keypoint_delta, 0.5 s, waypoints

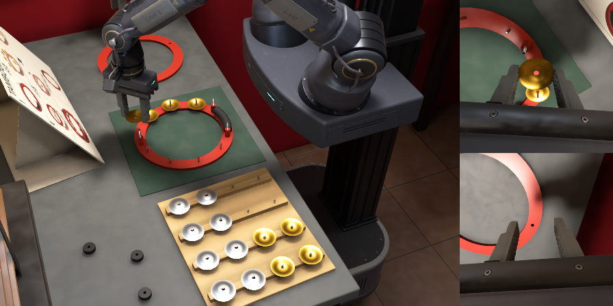R -301 855 1434, 0 100 0, -56 0 83, 44. L -213 882 1022, 0 100 0, -93 0 38, 43. Camera 1766, 0 70 71, 100 0 0

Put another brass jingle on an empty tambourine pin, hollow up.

R500500500 L503551508504499498495499501
